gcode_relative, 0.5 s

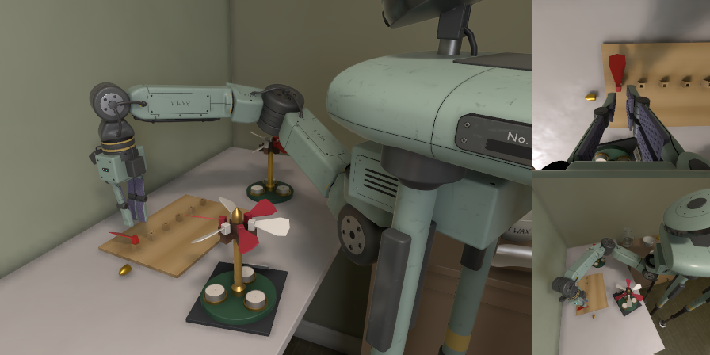R 653 269 951, -5 -4 -100, 36 -93 2, 16. Base. Camera -108 551 1362, 70 -60 -39, -65 -76 1

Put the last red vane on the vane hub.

G91 G1 X-0.1 Y3.9 Z-13.0 A0.0 B-0.1 C-0.5 S16.5
